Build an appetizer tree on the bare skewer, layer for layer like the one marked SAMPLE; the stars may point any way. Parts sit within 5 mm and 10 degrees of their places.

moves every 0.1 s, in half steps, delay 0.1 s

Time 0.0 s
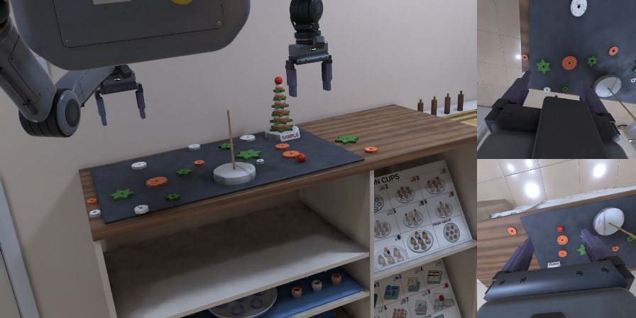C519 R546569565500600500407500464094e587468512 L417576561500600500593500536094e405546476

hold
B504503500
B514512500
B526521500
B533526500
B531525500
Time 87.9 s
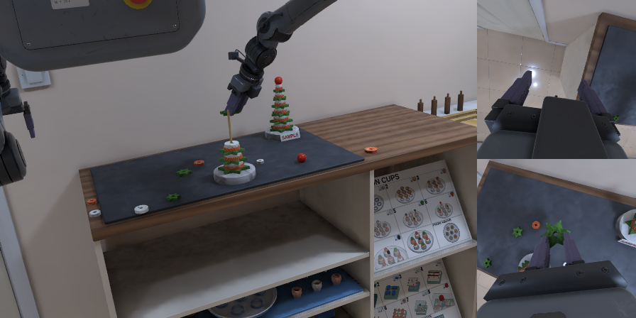C519 R492583594456582537564499577029e569494523 L346577545490596527593500536094e382562455

R506448409
R503452409499498501500
R499462408
R495474410
R495490429500498500500
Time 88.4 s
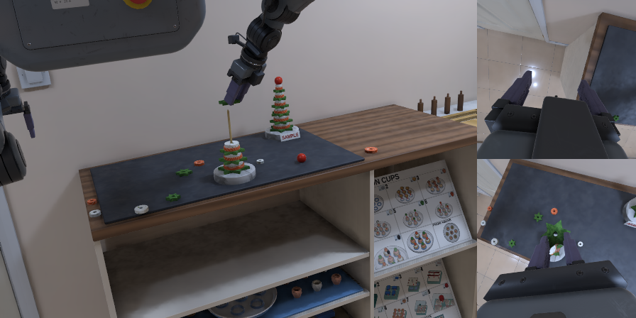C519 R493570568456582536563500577029e578478508 L346577545490596527593500536094e382562455

R496502455
R498504479
R500502494
hold
hold
R499506501
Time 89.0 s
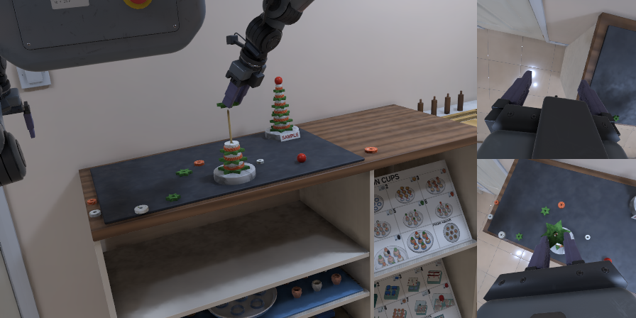C519 R492570560455582536563500578029e579473503 L346577545490596527593500536094e382562455

R499512501
R499518501
R500524500
R501534499
R500544500
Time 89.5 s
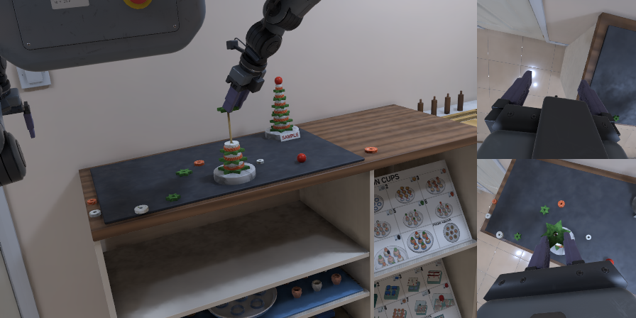C519 R492574560455582536563500578029e579475505 L346577545490596527593500536094e382562455

R500558500
R500568500
R499566499
R500554500
R500540500
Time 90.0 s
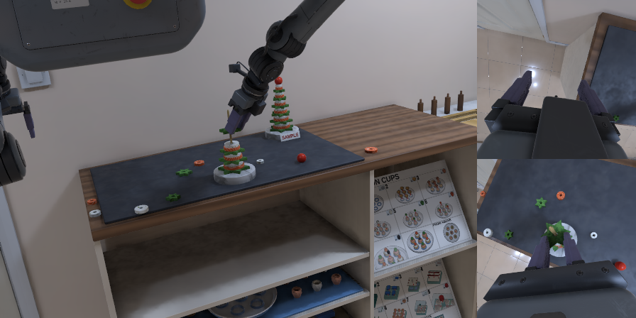C519 R492590560455582536562500578029e577484511 L346577545489596527593500536094e382562455

R500526500500500500515
R501512499500500500514
hold
R500500500
hold
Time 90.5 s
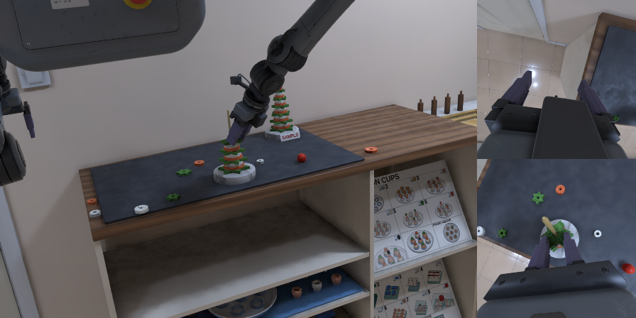C519 R492596560455582536563500578029e575488513 L346577545490596527593500536094e382562455

hold
hold
hold
R511480491
R524462484
R541460486500506500500
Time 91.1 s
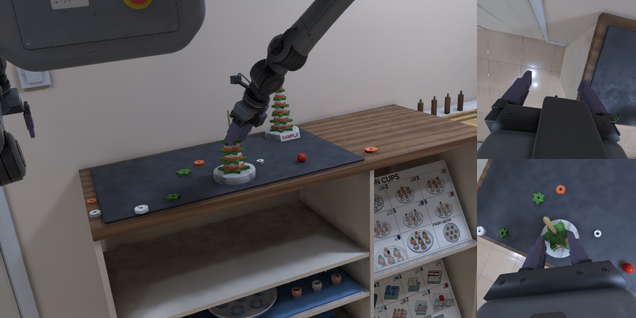C519 R492595559455582536563500578043e576487512 L346577545489596527593500536094e382562455

R551470496500512500512
R572490511500518500500e512464467
R591506526500524500500
R600514537500528500500
R602520538500530500500
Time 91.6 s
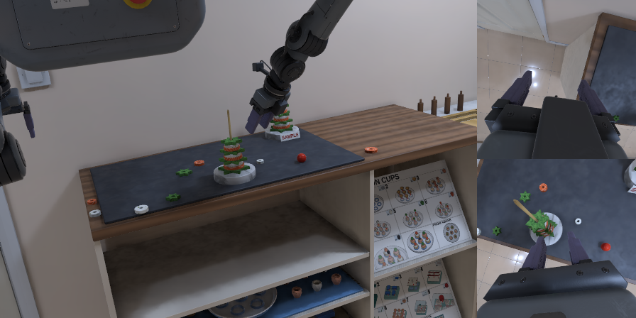C519 R510589560461582542573500569043e579475503 L346577545490596527593500536094e382562455

R599524538500532500500
R597526540500534500500
R596526541500534500500
R596528541500534500500
R596530541500534500500
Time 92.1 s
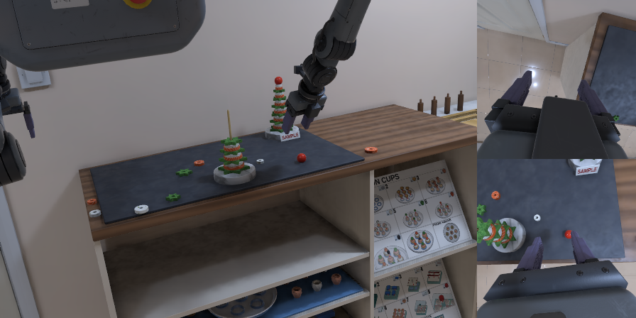C519 R538596571475582552590500543055e580474503 L346577545490596527593500536094e382562455

R597530540501536499500
R594530540501536499500
R594530540499534499500
R594530540499532499500
R594532540501530499500
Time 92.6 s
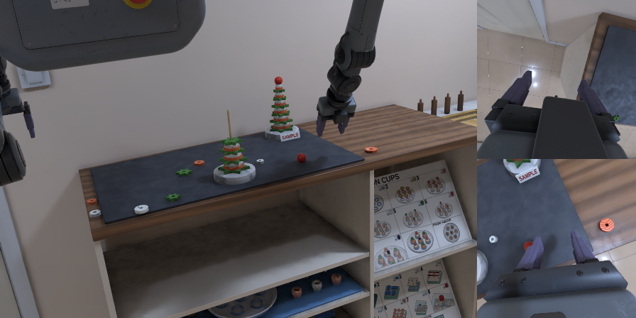C519 R564604583493582557599501511055e578481507 L346577545489596527593500536094e382562455

R593536538501530499500
R592540537500528500500
R584544533499524499500
R571546526499520499500
R543538516501514499500
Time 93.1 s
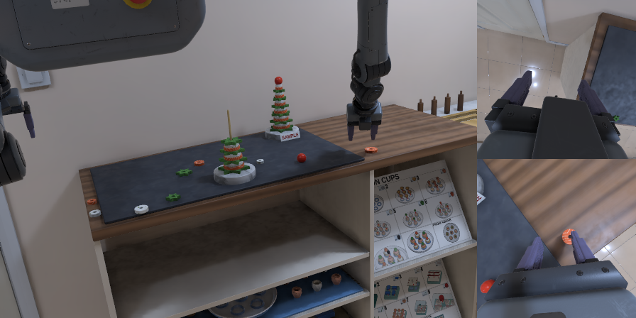C519 R590615593509582556599500484055e574494514 L346577545489596527593500536094e382562455

R517524505
R504512501500502500500
hold
hold
R499500499
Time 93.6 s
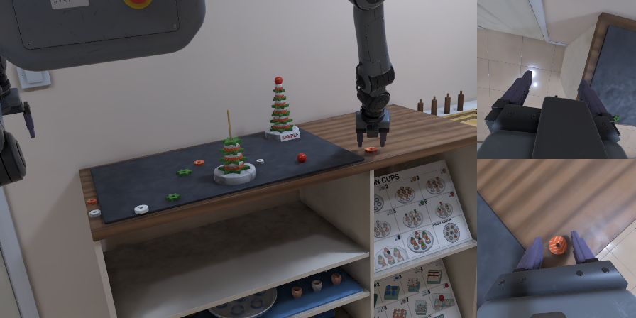C519 R596620596512582556598501478055e571501517 L346577545490596527593500536094e382562455

R499502499
R500510500e492506512
R500518500e489514512
R499516501
R501514499
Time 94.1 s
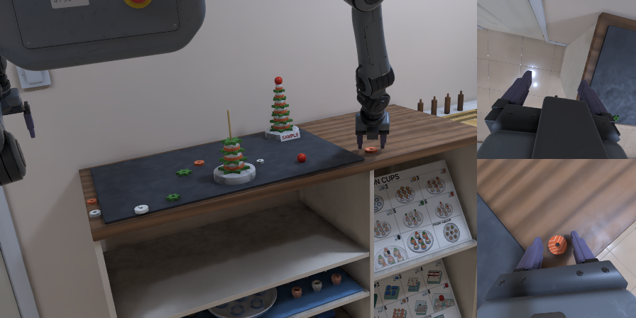C519 R596623596512582556598501478055e570502518 L346577545490596527593500536094e382562455

hold
hold
hold
hold
hold
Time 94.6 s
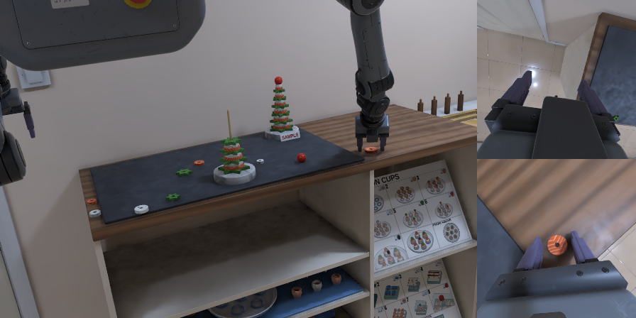C519 R596624596512582556598501478055e569504518 L346577545490596527593500536094e382562455

hold
hold
hold
R500498500500500500478
hold
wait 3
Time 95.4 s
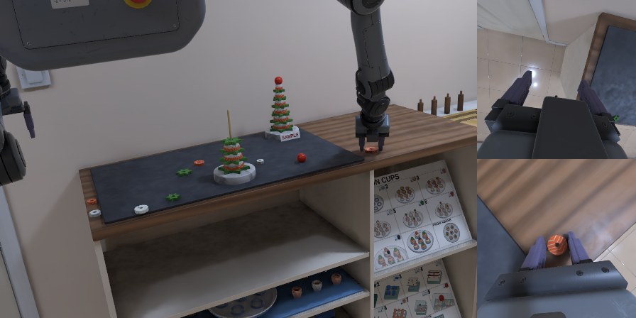C519 R596624595512582556598501478038e569504518 L346577545490596527593500536094e382562455

hold
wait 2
R499478499500498500500
R493452499500496500500
R474432492500490500500
R449426484500482500500
